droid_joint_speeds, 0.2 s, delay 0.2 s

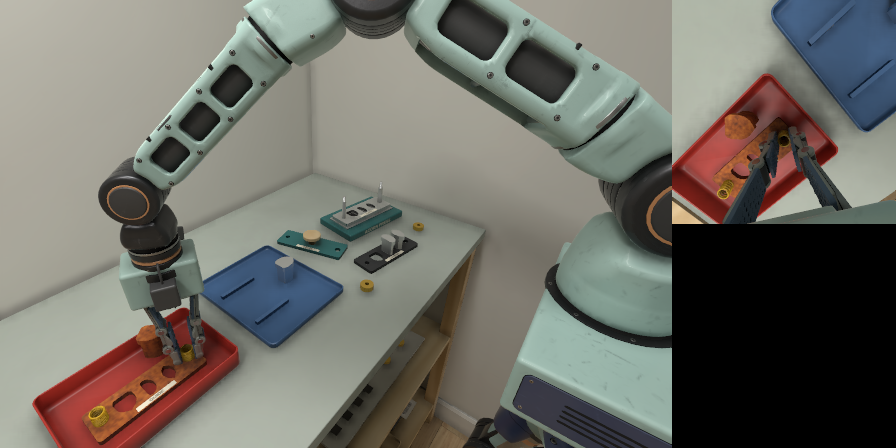R joints -18 56 20 81 -23 47 74, 530 292 36, -1 -1 -100, -48 -88 1, 19. Torso joints 432. Base. Camera 98 471 514, 51 -68 -52, -80 -61 1

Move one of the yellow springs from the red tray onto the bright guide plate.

[0.07, -0.24, 0.04, 0.07, 0.08, 0.16, -0.04, 0.89, 0.000, 0.000, 0.000, 0.00]
